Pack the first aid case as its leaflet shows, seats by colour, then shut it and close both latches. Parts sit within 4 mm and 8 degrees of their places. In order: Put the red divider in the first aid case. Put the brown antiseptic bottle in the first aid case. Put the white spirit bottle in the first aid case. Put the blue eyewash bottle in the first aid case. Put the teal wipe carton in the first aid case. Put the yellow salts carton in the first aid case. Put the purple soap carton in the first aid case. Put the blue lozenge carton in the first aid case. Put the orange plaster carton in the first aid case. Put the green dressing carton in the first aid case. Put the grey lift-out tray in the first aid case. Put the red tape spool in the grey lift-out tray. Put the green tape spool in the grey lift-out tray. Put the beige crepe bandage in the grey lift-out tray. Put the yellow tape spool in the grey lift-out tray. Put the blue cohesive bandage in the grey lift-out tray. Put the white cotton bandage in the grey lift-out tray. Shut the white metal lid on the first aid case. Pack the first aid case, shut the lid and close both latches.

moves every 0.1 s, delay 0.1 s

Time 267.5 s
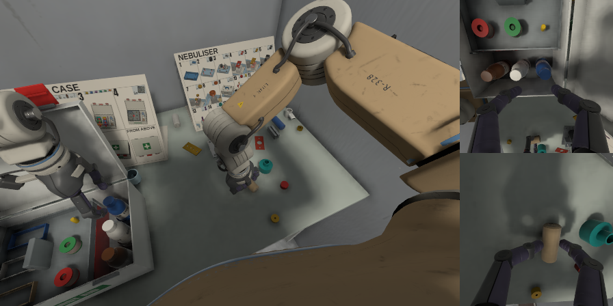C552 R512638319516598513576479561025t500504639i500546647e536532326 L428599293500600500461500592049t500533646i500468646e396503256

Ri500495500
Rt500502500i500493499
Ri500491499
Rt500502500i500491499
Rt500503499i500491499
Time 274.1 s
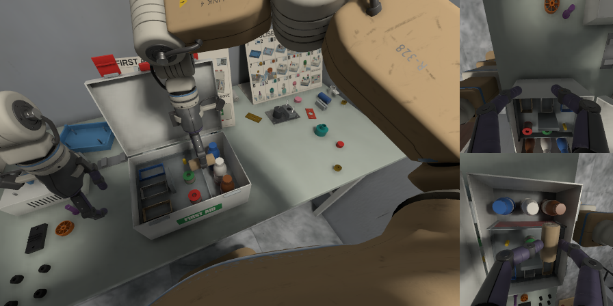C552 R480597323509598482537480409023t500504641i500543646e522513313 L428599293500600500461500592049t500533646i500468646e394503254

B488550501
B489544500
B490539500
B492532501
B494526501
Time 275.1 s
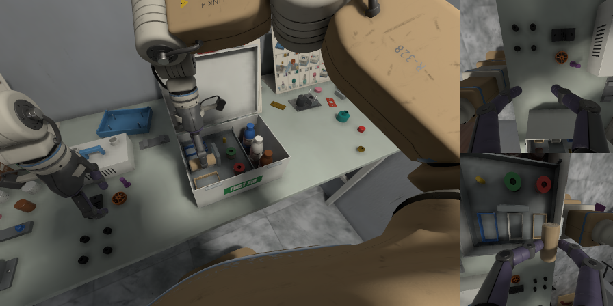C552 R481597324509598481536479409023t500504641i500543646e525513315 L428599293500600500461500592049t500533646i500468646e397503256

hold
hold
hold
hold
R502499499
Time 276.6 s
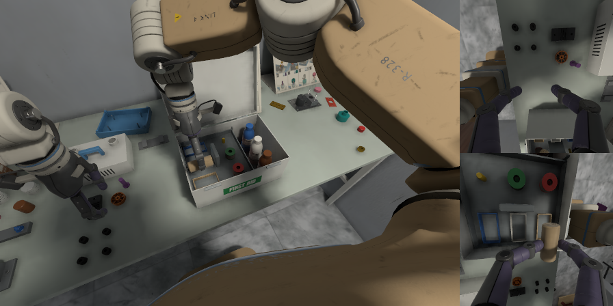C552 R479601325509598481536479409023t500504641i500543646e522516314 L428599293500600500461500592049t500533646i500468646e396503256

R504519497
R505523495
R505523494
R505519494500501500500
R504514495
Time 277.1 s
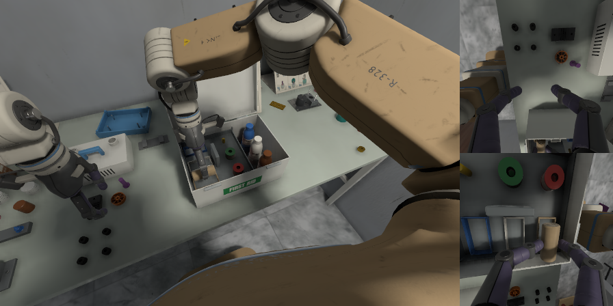C552 R480613323509598481536479409023t500504641i500543646e523523317 L428599293500600500461500592049t500533646i500468646e396503256

R502507496
R502502497
hold
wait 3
R501499499
R500498499
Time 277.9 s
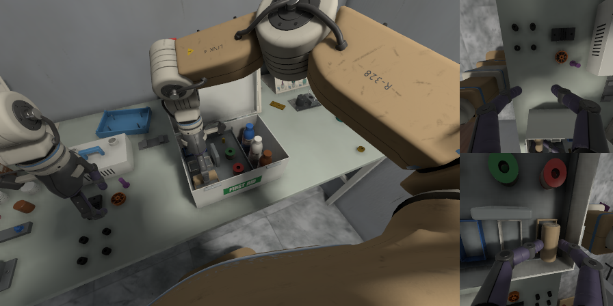C552 R481615322509598481535479409023t500504641i500543646e523525318 L428599293500600500461500592049t500533646i500468646e396503256

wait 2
R502499499
hold
R503500498
R504501498500500501500
R503502498
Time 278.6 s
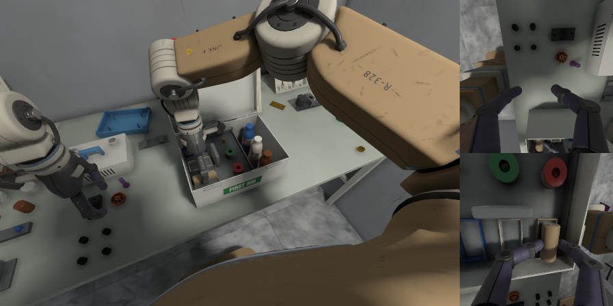C552 R481615322509598481535479409023t500504641i500543646e524525318 L428599293500600500461500592049t500533646i500468646e396503256

R503502499
R502503499
R502504499
R501504499
R501503499
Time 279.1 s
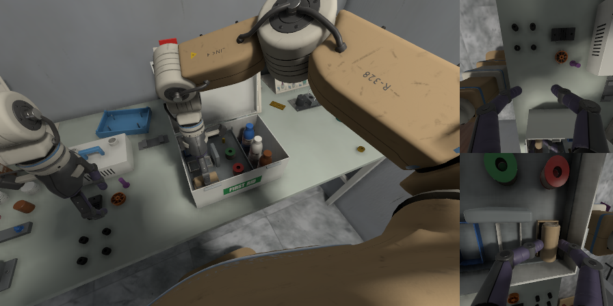C552 R481618322508598481535479409023t500504641i500543646e524526318 L428599293500600500461500592049t500533646i500468646e396503256

hold
hold
R502499499
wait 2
Rt500489506i500506500
Rt500488506i500509500
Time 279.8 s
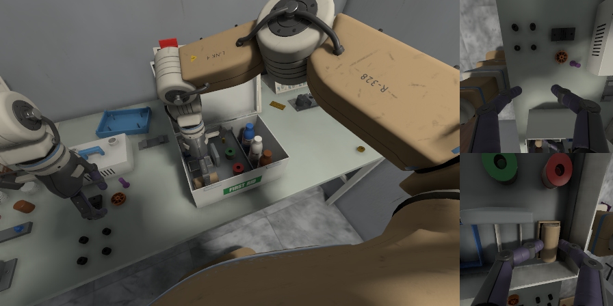C552 R481619322508598481535479409024t500503641i500544646e524527319 L428599293500600500461500592049t500533646i500468646e396503256

Rt500488506i500511500
Rt500491504i500504500
Rt500499500i500501500
Rt500503498i500497499
Rt500504498i500494500
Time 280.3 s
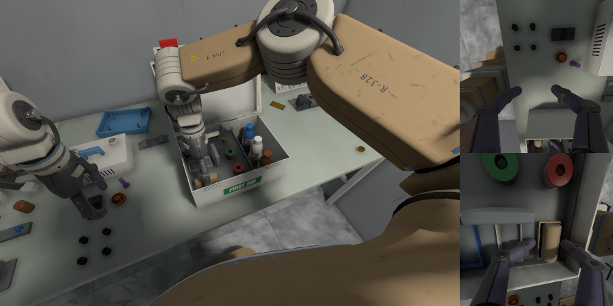C552 R481619322508598480535479409040t500492646i500549646e524527318 L428599293500600500461500592049t500533646i500468646e396503256

Rt500503499i500493500
Ri500496500
Rt500499500i500501500
Rt500499500
Ri500503500
R501497499 L499499500500500499500
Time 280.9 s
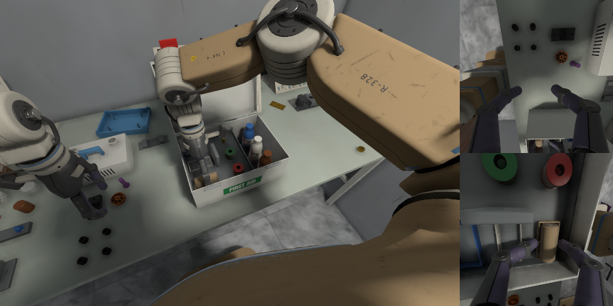C552 R481619322508598481535479409034t500494645i500545646e524527319 L428599293500600500461500592049t500533646i500468646e396503256

R502486499 L490498507502500496500t500496499i500506499
R503473499t500499500i500501501 L480498516504500491500t500497500i500502500
R505461500 L471499521505501487500t500495499i500508499
R509456501501500501500 L465499523506501486500t500501501i500499501
R523464506505500502500 L464499524506500486500t500501501i500499501e476523487
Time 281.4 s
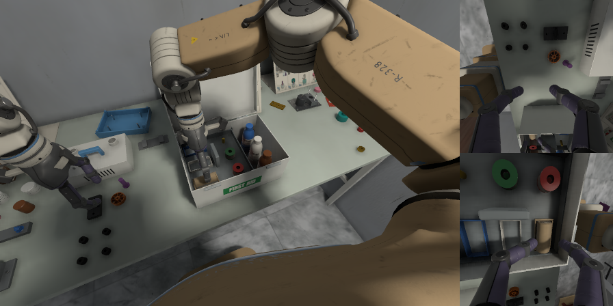C552 R482606322508598481536480409037t500493645i500547647e528517319 L418599300515599505462501592040t500529645i500472646e385508249

R537475512508500503500e543474512 L465499524506500486500
R544488515509500504500e547479512 L466499525507501486500
R545497515508500504500e546486510 L465499525507501485500
R538501512507500503500e538495508 L464499525507500485500
R529502509506500502500e527500505 L466500524506500486500
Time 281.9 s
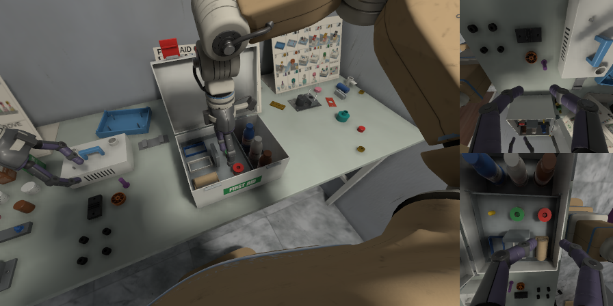C552 R501598330501600496536496407037t500493645i500547647e552508325 L399599314541590515463501593044t500531646i500470647e380519248

R517500505 L468499522506500488500
R507499502 L475499518506500490500
L486498510
L496498502
R501499498
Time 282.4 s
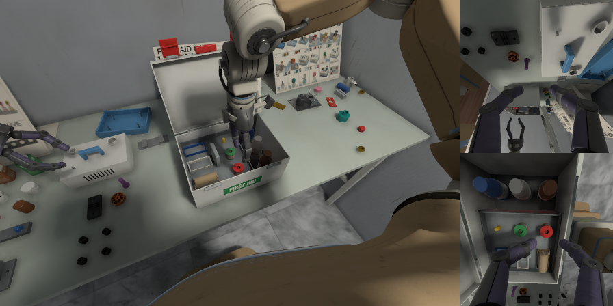C552 R506599332499600500536500407037t500493645i500547647e557507325 L386599323556580522464500593044t500531646i500470647e385529257

hold
hold
hold
L503499498
R501499499 L504499498
hold
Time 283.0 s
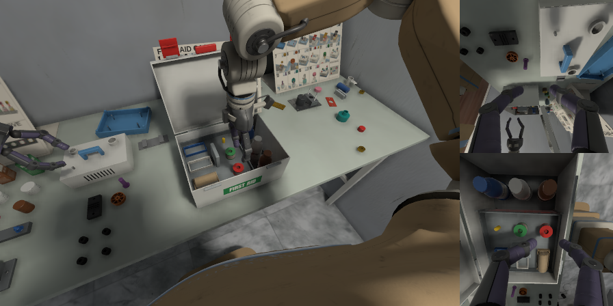C552 R506599332500600500536500407037t500493645i500547647e557507325 L387599323556580522464500593044t500531646i500470647e384529256

hold
L502498498
hold
R501499499 B500502497
B501506489
B502511477
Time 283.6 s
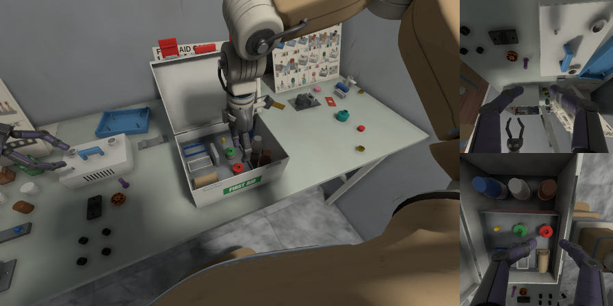C552 R506599332499600500536500407037t500493645i500547647e556507325 L387599323556580522463500593044t500531646i500470647e384528256

B502516465
B503522453
B505526444
B506531435
B506534428
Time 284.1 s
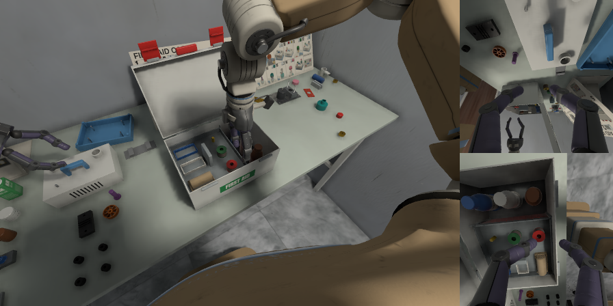C552 R506599332499600500536500407037t500493645i500547647e556507325 L387599323556580522463500593044t500531646i500470647e384529256

B507536423
B508537420
B507536422
B507536422
B507535427
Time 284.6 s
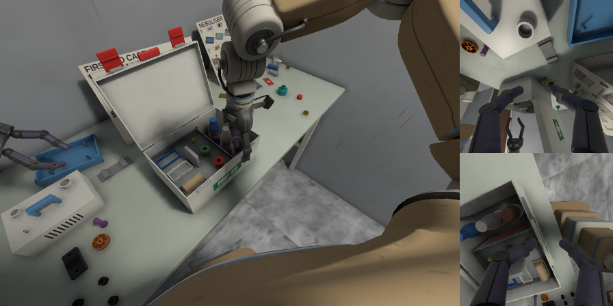C552 R506599332500600500536500407037t500493645i500547647e557507326 L387599323556580522464500593044t500531646i500470647e384529256

B506533432
B505528440
B504524448
B503519459
B502514471
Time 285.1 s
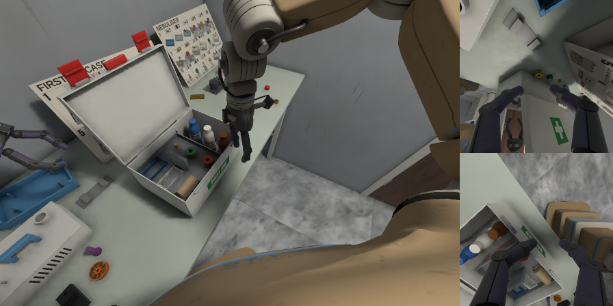C552 R506599332500600500536500407037t500493645i500547647e557507325 L387599323556580522464500593044t500531646i500470647e385528256

B501508484
hold
hold
hold
L509508500500499500500 B500500500
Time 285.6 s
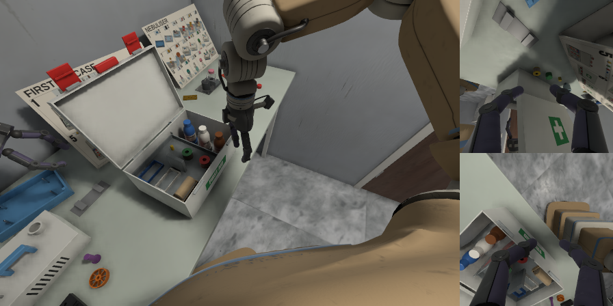C552 R506599332499600500536500407037t500493645i500547647e557507325 L387599323556580522463500593044t500531646i500470647e384528256

L517519502
L525527506500499500500
L531530509
L534533511
L534532511
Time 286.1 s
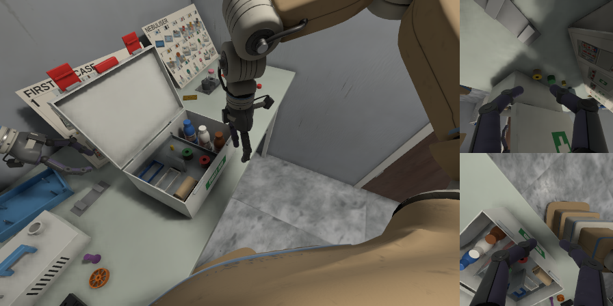C552 R506599332500600500536500407037t500493645i500547647e557507325 L399613327556580522463500593044t500531646i500470647e386536259

L532530511
L527525509
L516514504
L506504500501499500500
L501499498
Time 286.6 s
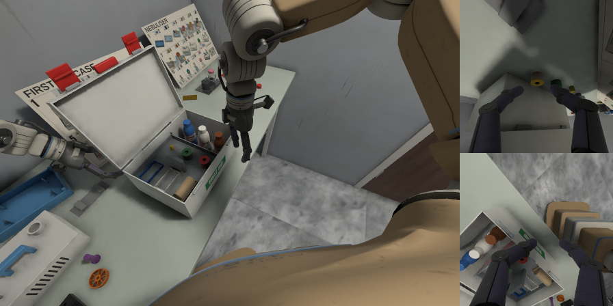C552 R506599332500600500536500407037t500493645i500547647e556507325 L410625332555580523462500593044t500531646i500470647e390544262

hold
hold
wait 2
L500498498
hold
hold
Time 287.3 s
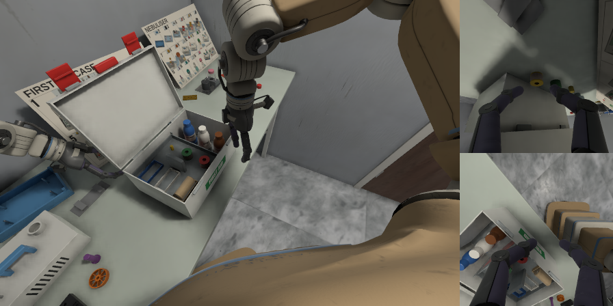C552 R506599332500600500536500407037t500493645i500547647e557507325 L409625332555580523462500592044t500531646i500470647e390544262

hold
L507504501
L513511504
L517516505
L519517506
L517515505
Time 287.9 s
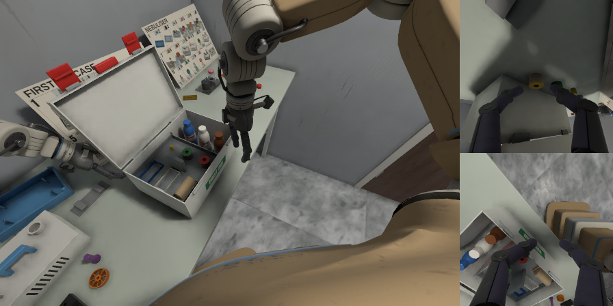C552 R506599332500600500536500407037t500493645i500547647e557507325 L414630334556580523462500592044t500531646i500470647e396550266

L515514504
L513511503
L510507501
L506503500
L503500499
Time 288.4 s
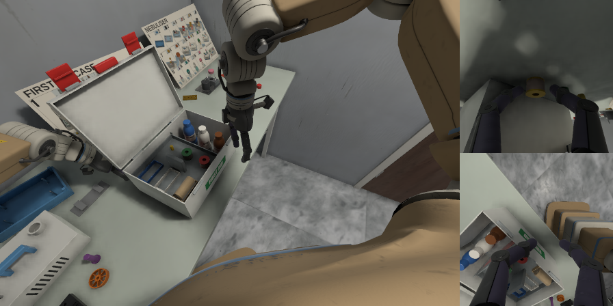C552 R506599332500600500536500407037t500493645i500547647e556507325 L421637337555580523462500592044t500531646i500470647e402555268

hold
L501498497
hold
hold
hold
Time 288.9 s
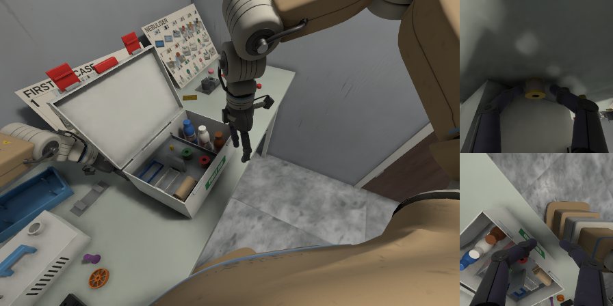C552 R506599332500600500536500407037t500493645i500547647e556507325 L421637337555580523462500592044t500531646i500470647e402555268

hold
hold
L501498497
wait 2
Lt500494500i500506500
Lt500498500i500502500
Lt500494498i500509498
Lt500494500i500505500
Lt500495500
Lt500501500i500501500
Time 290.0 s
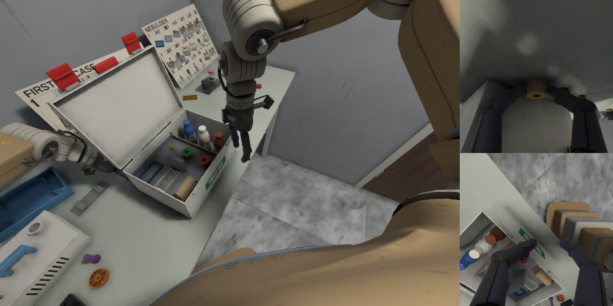C552 R506599332500600500536500407037t500493645i500547647e556507325 L421637337555580523462500592031t500524646i500476646e402555268

L501498497t500497498i500509497
Lt500491497i500516494
Lt500488496i500518493
Lt500488496i500516494
Lt500487496i500517494
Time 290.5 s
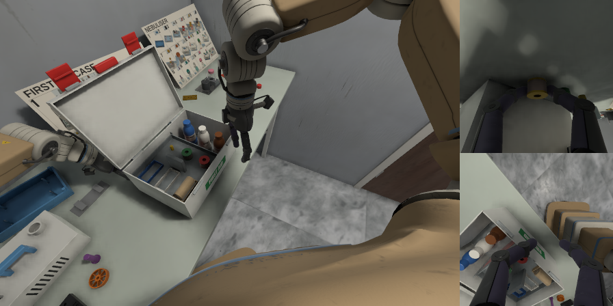C552 R506599332500600500536500407037t500493645i500547647e556507325 L421637337555580523462500592028t500524645i500479645e402555268

Li500517495
hold
L500496496
L492487493
L481477490
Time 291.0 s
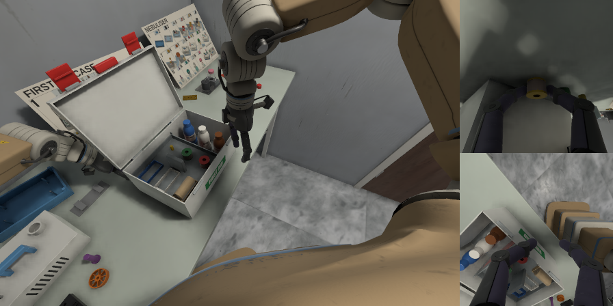C552 R506599332499600500536500407037t500493645i500547647e556507325 L419635336555580523462500592028t500523645i500478646e399553267

L472467486
L467461483
L465459482
L465459483
L464459483
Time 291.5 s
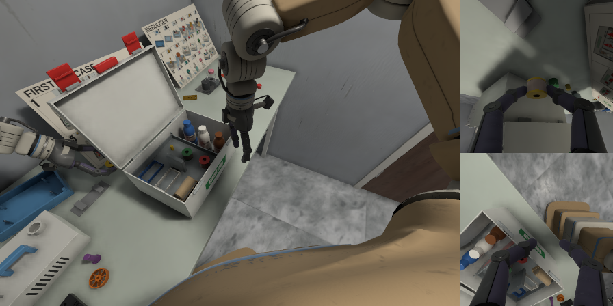C552 R506599332500600500536500407037t500493645i500547647e557507325 L402616329555580524461499592028t500523645i500478646e386539259

L466459483
L469461484498498501500
L475462486498495501500
L493471488497491502500
L511479488495488503500
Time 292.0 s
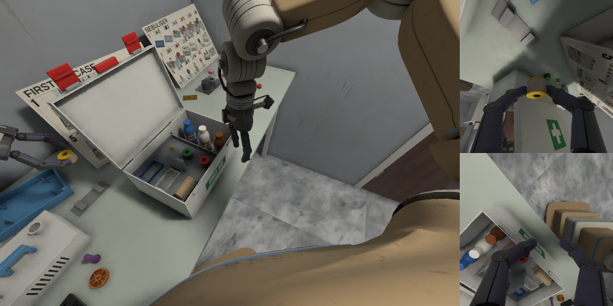C552 R506599332500600500536500407037t500493645i500547647e557507325 L388598322552581526454501589028t500523645i500478646e380526251

L524488487495486504500
L530494486496486504500
L533497486497486504500
L532497487497486503500
L532498486498485503500
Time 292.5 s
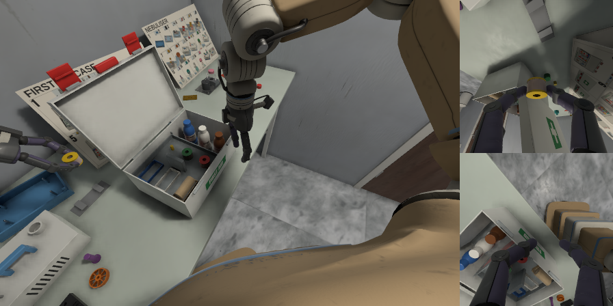C552 R506599332500600500536500407037t500493645i500547647e557507326 L402595316538587532432502574028t500523645i500479646e372523238

L532498486498485502500
L533498487498485502500
L533499487498485502500
L534499490499485501500
L533498495500485501500
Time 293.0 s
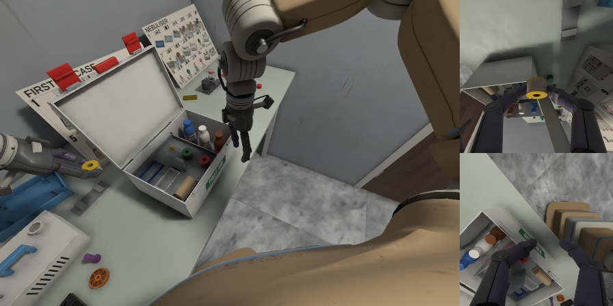C552 R506599332500600500536500407037t500493645i500547647e556507326 L418595310524589539414501552028t500523645i500479646e372523238

L532499503500485501500e519490527
L532498510501485501500e525489533
L528498517501485501500
L524499521502484501500
L521499524502484501500t500493498i500512496
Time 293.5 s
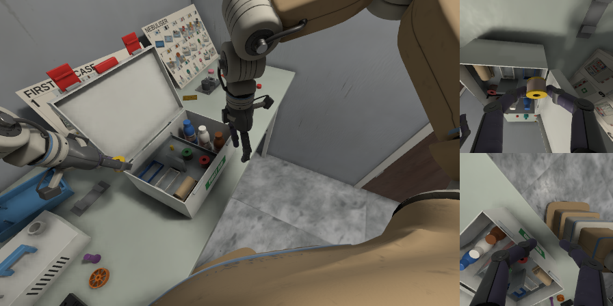C552 R506599332500600500536500407037t500493645i500547647e556507325 L433595317511589545403498526027t500523645i500479646e385518254

L520498525503485501500t500495499i500510497
L520498526504485501500t500496499i500508497
L519499526504484501500t500494499i500510497
L519499525505485500500t500492498i500512496
L519499525505485500500t500490497i500514496
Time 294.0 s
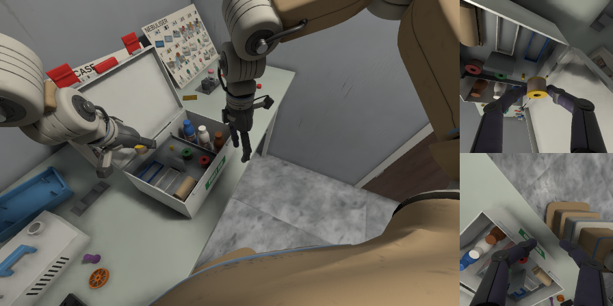C552 R506599332500600500536500407037t500493645i500547647e556507325 L442595332496586551400497498028t500524646i500479646e403518268

L518500525506485500500t500489497i500516495
L518502525506485500500t500488496i500517494
L517509522506486499500
L515517519506488499500t500487496i500518494
L509525513505493500500e525520509
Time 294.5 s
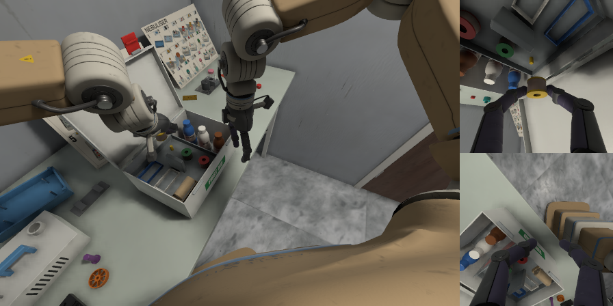C552 R506599332499600500536500407037t500493645i500547647e556507325 L451600345483581556404499472027t500523646i500479646e423524276

L504529506
L500528501501500500500
L499522498
L499512497t500489497i500516495
Lt500494498i500510497
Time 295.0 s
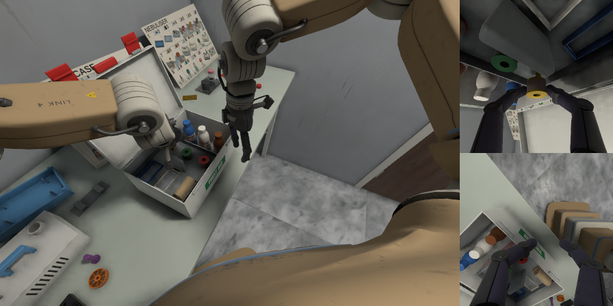C552 R506599332499600500536500407037t500493645i500547647e556507325 L452612347481580557405500470027t500523646i500479646e427532278

Lt500495499i500508498
hold
hold
hold
L498499499
hold
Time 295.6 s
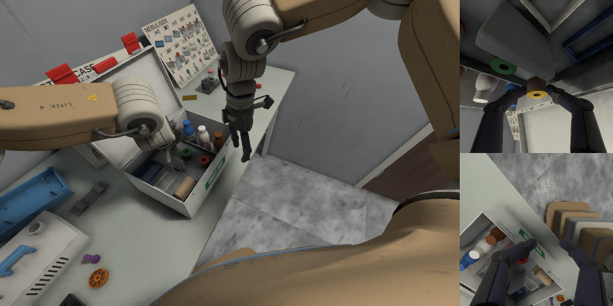C552 R506599332499600500536500407037t500493645i500547647e556507325 L452612347482580557405500470028t500524646i500479646e426532278

L498499499
hold
hold
hold
L499500499500499501500
L498501499
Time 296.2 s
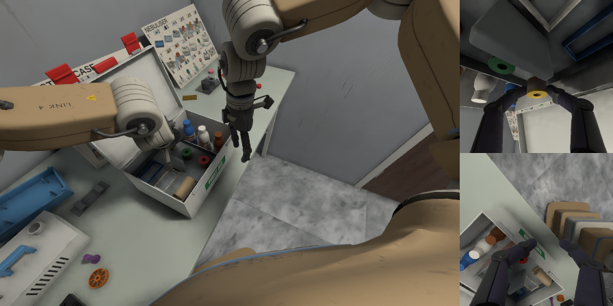C552 R506599332499600500536500407037t500493645i500547647e556507325 L452612347481580557405499469028t500524646i500479646e427533278

L498502499
L499502498
L499503498
L500504498
hold
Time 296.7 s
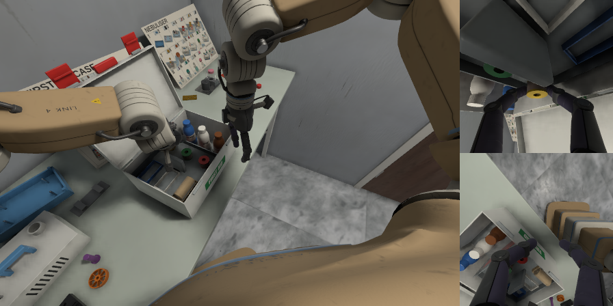C552 R506599332499600500536500407037t500493645i500547647e556507325 L451615347480580557405499469028t500524646i500479646e427534278

hold
hold
L500501498
L500504498
L499505499
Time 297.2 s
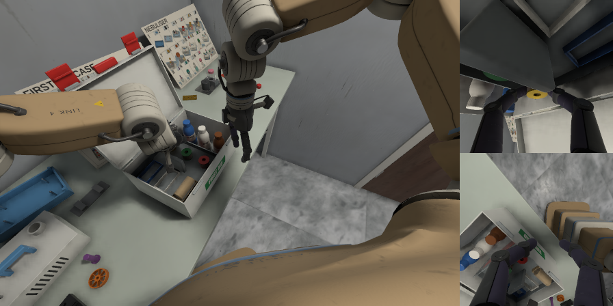C552 R506599332499600500536500407037t500493645i500547647e556507325 L451616347480580557405499469029t500524646i500479646e427535278

L499505499
L500504498
L500502498
hold
hold
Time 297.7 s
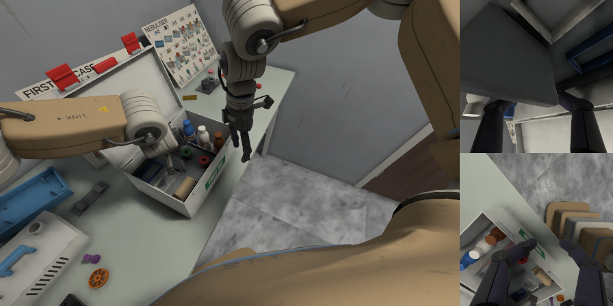C552 R506599332499600500536500407037t500493645i500547647e556507325 L451618347480580557405499469029t500524646i500479646e427537278

hold
Lt500497499i500504499
Lt500499500i500501500
Lt500502500i500498500
L499499498t500504500i500496500
Lt500504500i500496500
Li500496500
hold
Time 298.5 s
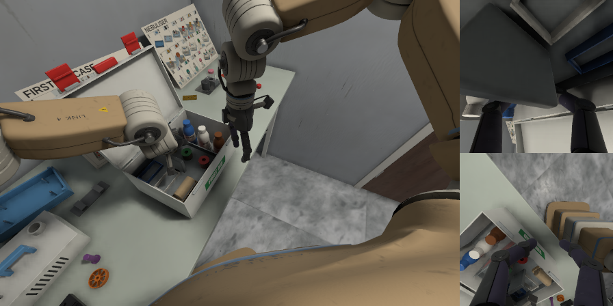C552 R506599332499600500536500407037t500493645i500547647e556507325 L451619347480580557405499469038t500528646i500474647e427537278

Li500498500
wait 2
R507498507500508499500t500470501i500491500 L500483498
R514498515501515498500 L499467497500499500500
R518498518501519498500t500474500 L497455494498499499500e495470497
R517498518501519498500 L493453487495500498500e490467495
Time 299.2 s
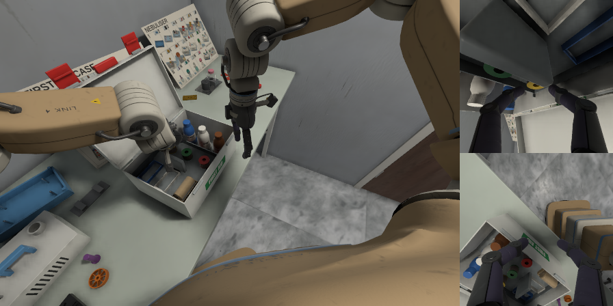C552 R510599336501600500523500403056t500467647i500540647e559508326 L451610347480580557405499468040t500529646i500472647e426529277

R516498518501519498500 L486462474490500497500e481465490
R516498518502519497500 L479477462485500495500e474470487
R515498518502518497500 L475490455483500495500e472474485
R515497518502519498500 L474497452482499494500e471477483
R516497518503519498500 L474500452482499494500e472483483
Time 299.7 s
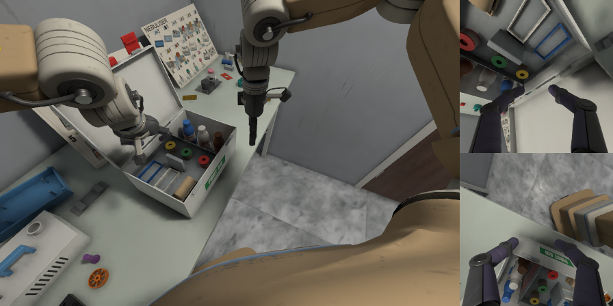C552 R519598347505600501488501401060t500461646i500539647e562509327 L442597330487591539405499469040t500529646i500472647e412513270

R517498518503519498500 L475501452481500494500e470491483
R517498518503519497500 L475501453481500494500e471497484
R516498518502519498500 L475501455482500494500e474497484
R515498517503518498500e495499500 L479501460485500495500e481493485
R516498517503518498500e494498499 L484500467488500496500e486495488
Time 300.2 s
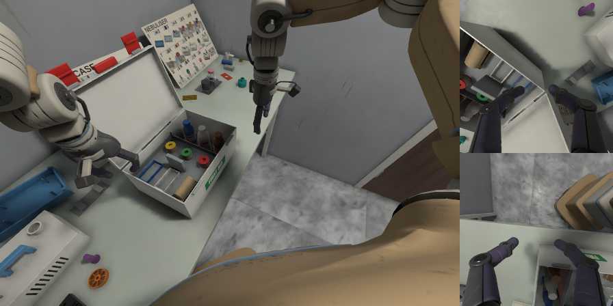C552 R528598358509600502454506411060t500461646i500539647e563510327 L430598305497600509405500469040t500529646i500472647e398509261

R517497518504518498500 L490500480492500498500
R516497518504518498500 L496500492496500499500
R517498519504519498500
R517498518503519498500
R517498518504519498500
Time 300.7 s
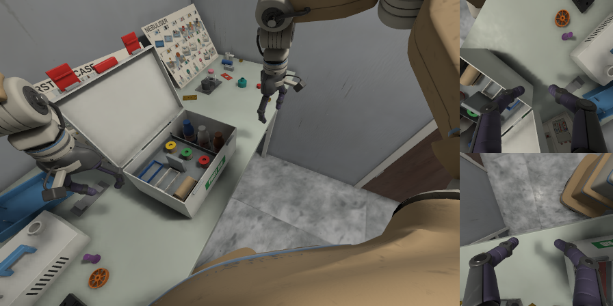C552 R536597368514599504428512432060t500461646i500539647e562512328 L427598299500600500405500469040t500529646i500472647e395508259

R516498517504518498500
R516497517504518498500
R516498517505518498500
R515498517505518498500
R515498516504517499500
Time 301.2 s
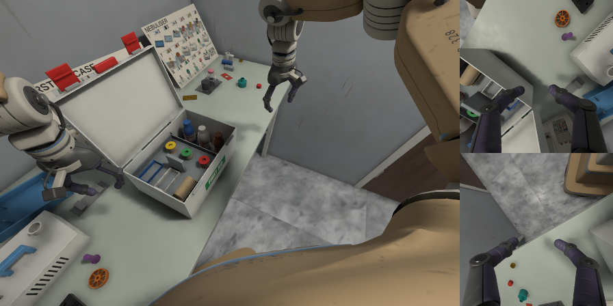C552 R545597379518598505410519462060t500461646i500539647e557516329 L427598299500600500405500469040t500529646i500472647e395508259

R509498509503510499500
R503498502
hold
hold
hold
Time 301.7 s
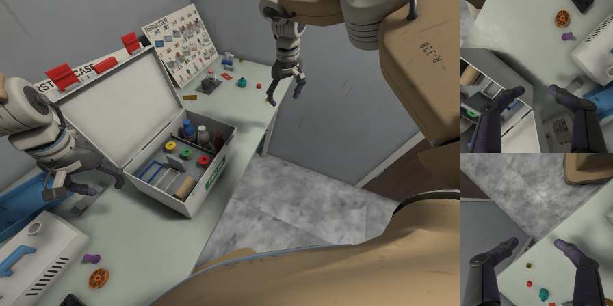C552 R548597383520598505406521474060t500461646i500539647e554519329 L427598299500600500405500469040t500529646i500472647e395508259

hold
R501499496
R501499495
R501499495
hold
hold
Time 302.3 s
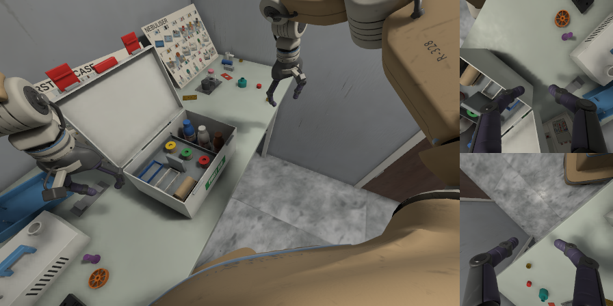C552 R548597382520598505406521474060t500461646i500539647e555518329 L427598299500600500405500469040t500529646i500472647e395508259

hold
B500499501
B501495504
L501499499 B503489507
B505483512
B507478516
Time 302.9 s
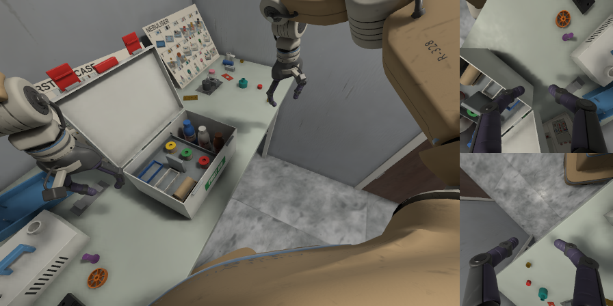C552 R548596383520598506406521474060t500461646i500539647e556518331 L427599299500600500405500469040t500529646i500472647e397509260

B509472520
B511466524
B512462527
B514456531
B515452535
